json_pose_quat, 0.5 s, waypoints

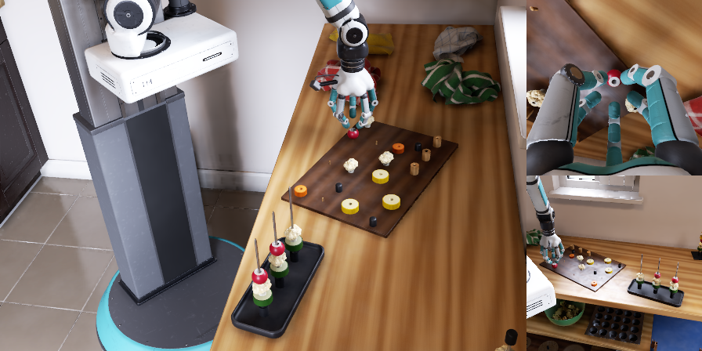R 368 413 889, 0 0 -100, -18 98 0, 39, tips 0 -27 146, 26 -9 147, 16 22 147, -16 23 147, -26 -8 147. Base. Camera 1431 -606 1797, -67 45 -59, 61 79 -8
{"arm": {"position": [0.368, 0.413, 0.889], "rotation": [0.001, -0.089, 0.996, -0.001], "gripper": 0.039, "thumb": [0.000, -0.027, 0.146], "index": [0.026, -0.009, 0.147], "middle": [0.016, 0.022, 0.147], "ring": [-0.016, 0.023, 0.147], "little": [-0.026, -0.008, 0.147]}, "base": [0.000, 0.000, 0.000]}

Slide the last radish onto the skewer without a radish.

{"arm": {"position": [0.368, 0.413, 0.848], "rotation": [0.000, -0.090, 0.996, -0.001], "gripper": 0.028, "thumb": [0.000, -0.022, 0.146], "index": [0.021, -0.007, 0.147], "middle": [0.013, 0.017, 0.147], "ring": [-0.013, 0.018, 0.147], "little": [-0.021, -0.007, 0.147]}}
